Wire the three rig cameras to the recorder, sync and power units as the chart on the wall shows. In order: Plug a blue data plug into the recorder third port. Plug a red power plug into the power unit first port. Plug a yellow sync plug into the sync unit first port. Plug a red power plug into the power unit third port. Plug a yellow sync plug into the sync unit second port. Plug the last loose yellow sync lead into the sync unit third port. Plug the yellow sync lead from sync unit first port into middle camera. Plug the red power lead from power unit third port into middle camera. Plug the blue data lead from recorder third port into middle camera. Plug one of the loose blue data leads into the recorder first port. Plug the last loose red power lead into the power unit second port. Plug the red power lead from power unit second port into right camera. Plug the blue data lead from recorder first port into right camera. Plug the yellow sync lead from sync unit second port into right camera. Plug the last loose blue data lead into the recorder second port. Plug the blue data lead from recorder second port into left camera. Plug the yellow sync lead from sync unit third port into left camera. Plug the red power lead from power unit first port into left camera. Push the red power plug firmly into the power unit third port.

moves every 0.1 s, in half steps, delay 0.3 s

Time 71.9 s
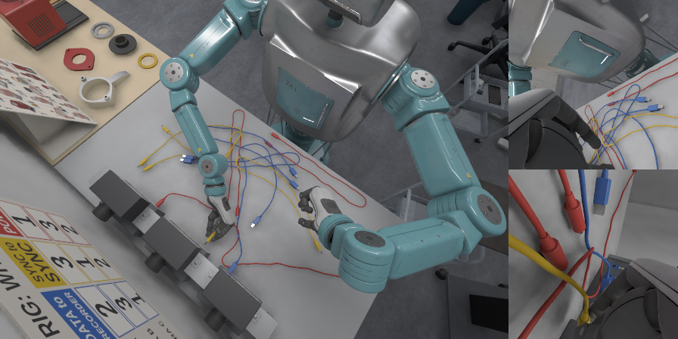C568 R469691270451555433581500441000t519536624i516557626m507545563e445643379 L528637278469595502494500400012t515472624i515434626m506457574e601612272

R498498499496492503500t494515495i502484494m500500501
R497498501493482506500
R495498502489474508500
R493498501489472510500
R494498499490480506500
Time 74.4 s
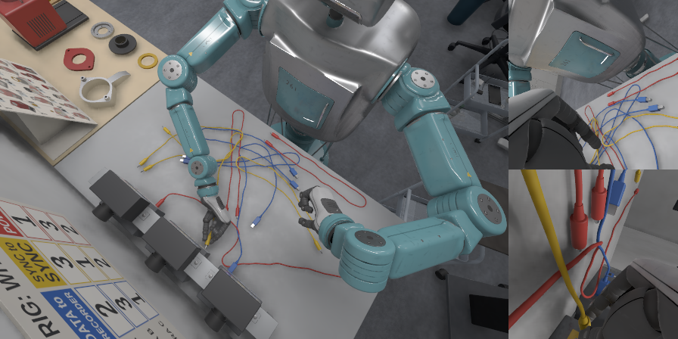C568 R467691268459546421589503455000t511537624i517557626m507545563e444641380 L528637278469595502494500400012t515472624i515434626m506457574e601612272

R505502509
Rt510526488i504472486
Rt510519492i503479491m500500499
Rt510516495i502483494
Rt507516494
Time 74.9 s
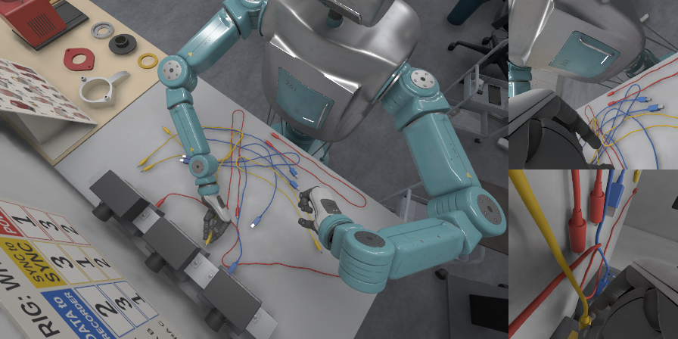C568 R468691269459546421589502454000t511537624i517557626m507545563e443643381 L528637278469595502494500400012t515472624i515434626m506457574e601612272

Rt503517494i503484494
hold
Rt499515495m500500501
Rt499513496i502485495
R502500501t499512496i501486495
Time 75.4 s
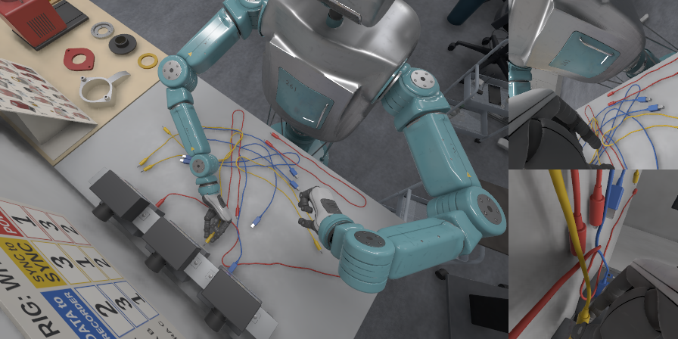C568 R468691270459546421589502454000t519536624i517558626m507545562e443643381 L528637278469595502494500400012t515472624i515434626m506457574e601612272

Ri501487495
Rt499511496i501488496
Ri502489496
Rt499511497
hold
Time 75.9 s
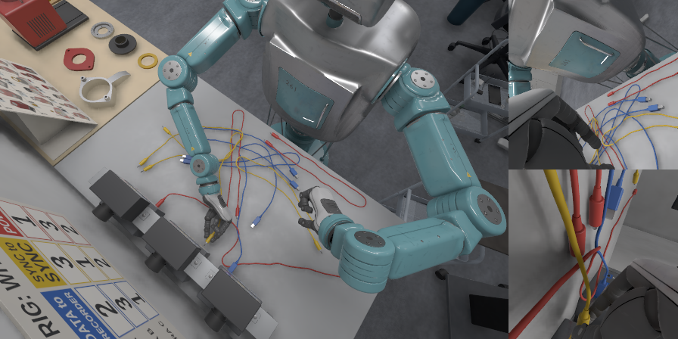C568 R468691270459546421589502454001t518536624i516558626m507545563e443643381 L528637278469595502494500400012t515472624i515434626m506457574e601612272

Rt500510497
hold
hold
R500498500504508497500
R501498498507516494500
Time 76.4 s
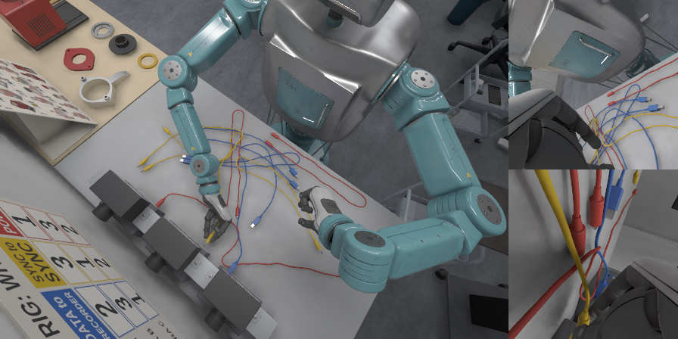C568 R468691270459546421589502454001t517535625i516558626m507545563e443643381 L528637278469595502494500400012t515472624i515434626m506457574e601612272

R504498497507518494500
R502500496507516494500
R501500498504510497500t499511497i501490497
hold
hold
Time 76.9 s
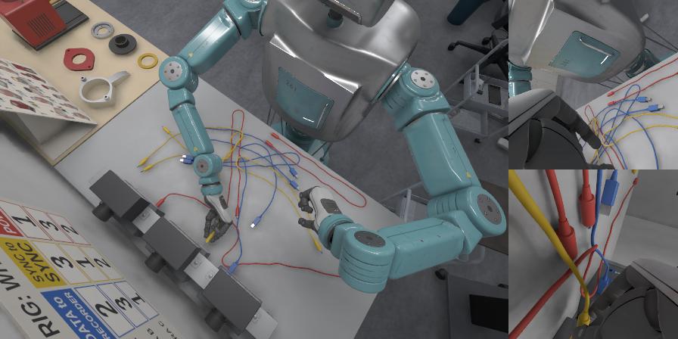C568 R468691270454550427585501447001t517535625i516558626m507545563e444643380 L528637278469595502494500400012t515472624i515434626m506457574e601612272

hold
R499502497503502499500
R498502495504506497500
R496500494
R495500496
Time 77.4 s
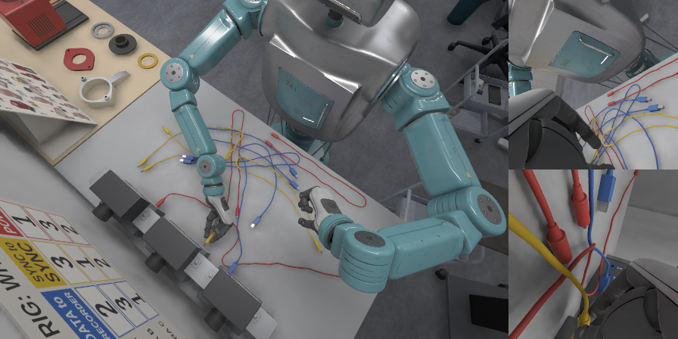C568 R468691269451552430582501443001t516536625i516558626m507545563e445644380 L528637278469595502494500400012t515472624i515434626m506457574e601612272

R494498495501498503500
R493498492
hold
Rt501512496i502487496
Rt501514495i503486495
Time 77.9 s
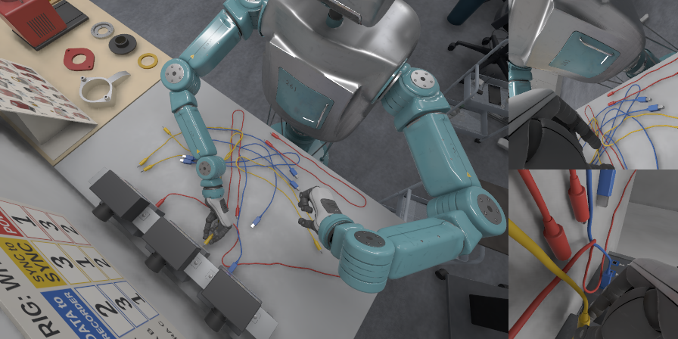C568 R467691268450553432581501441001t515536625i516558626m507545563e446643378 L528637278469595502494500400012t515472624i515434626m506457574e601612272

Rt501516494i503484494
R497500496501500503500t501520492i503480492
R494502493505498504500t502525489i504475489
R491502491506496507500
R491498491
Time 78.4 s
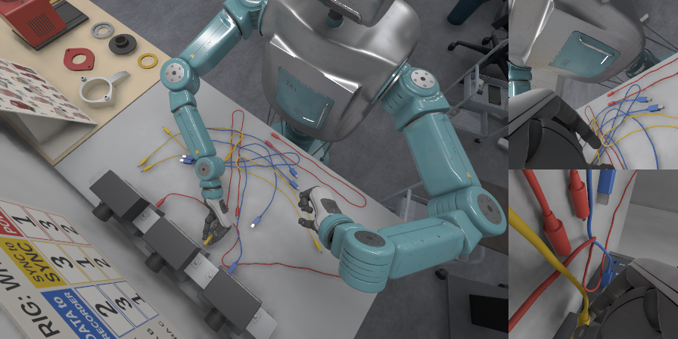C568 R467691268450553432581502442001t516536624i517558626m507545563e446642378 L528637278469595502494500400012t515472624i515434626m506457574e601612272

Rt501524490
hold
hold
R488502492502494505500t501529486i506469484
R485500490506488507500t502530485i507468483
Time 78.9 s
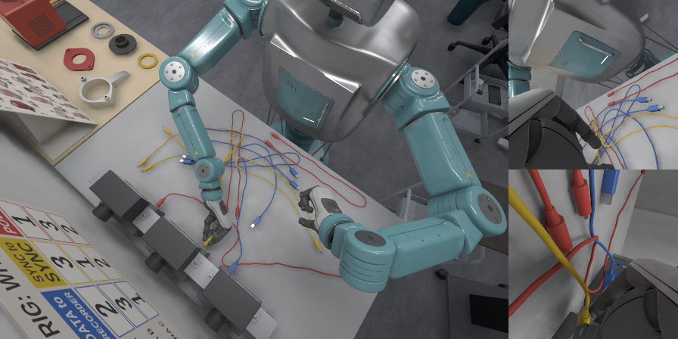C568 R467691267450554432582506444000t517537624i516558626m507545563e446639375 L528637278469595502494500400012t515472624i515434626m506457574e601612272

R486498493504492506500t502531485
hold
Rt501530486i507467483
R488500492
hold
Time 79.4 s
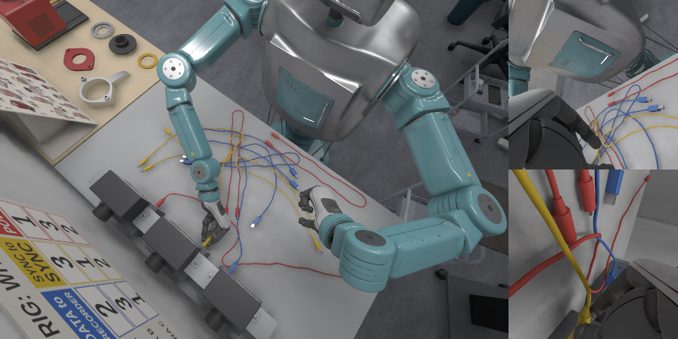C568 R466691267452554431585510449000t517537624i516558626m507545563e446634374 L529637278469595501494500400012t515472624i515434626m506457574e601612272

Rt501532484i507466481
R485500489502500505500t501533483i507465480
R483500485505498509500i507464480
R482498487 L499500497
R484498488501500503500t502533483i507464479
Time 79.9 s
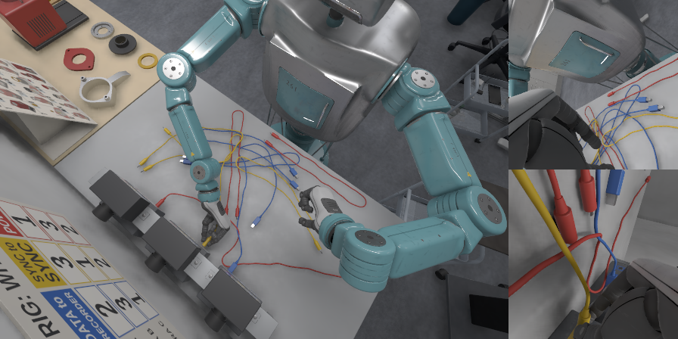C568 R466691267452554431585510449000t517537624i516558626m507545563e446634373 L529637278469595502494500400012t515472624i515434626m506457574e601612272

hold
hold
R483502490
hold
R484502488500502504500t502537480i509460475
